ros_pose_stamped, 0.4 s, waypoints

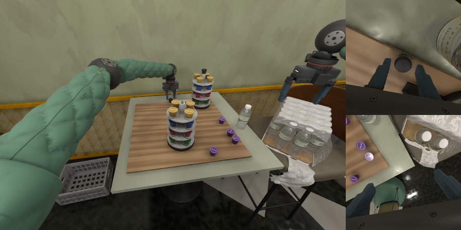R 670 -399 301, 0 0 -100, 0 -100 0, 110. L 1066 155 51, 0 0 -100, 49 -87 0, 47. Base. Camera 151 9 566, 80 11 -59, 14 -99 0
right_pose: {position: {x: 0.6696, y: -0.3993, z: 0.3011}, orientation: {x: 1.000, y: 0.000, z: -0.001, w: 0.000}}
right_gripper: {position: 0.1100}
left_pose: {position: {x: 1.0659, y: 0.1554, z: 0.0508}, orientation: {x: 0.967, y: 0.256, z: -0.002, w: 0.000}}
left_gripper: {position: 0.0465}
base: {forward: 0.0000, left: 0.0000, turn_left: 0.000}

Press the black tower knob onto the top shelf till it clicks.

right_pose: {position: {x: 0.6696, y: -0.3993, z: 0.3011}, orientation: {x: 1.000, y: 0.000, z: -0.001, w: 0.001}}
left_pose: {position: {x: 1.0660, y: 0.1548, z: 0.0311}, orientation: {x: 0.967, y: 0.256, z: -0.002, w: 0.000}}
base: {forward: 0.0001, left: 0.0000, turn_left: 0.000}
